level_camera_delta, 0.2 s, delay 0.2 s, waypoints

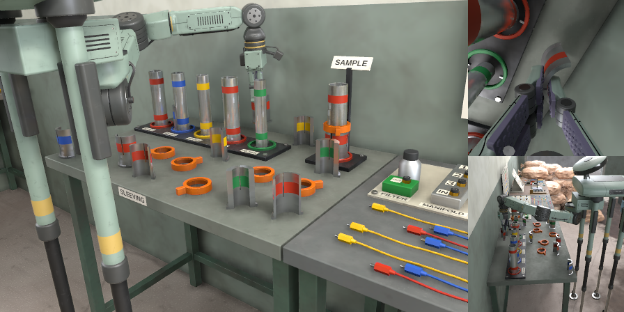R 63 284 1331, 4 100 4, 25 -4 97, 5. Base. Camera 412, -2 34 94, 100 5 0

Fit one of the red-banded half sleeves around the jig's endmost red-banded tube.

R420480540500427494496 B500500500
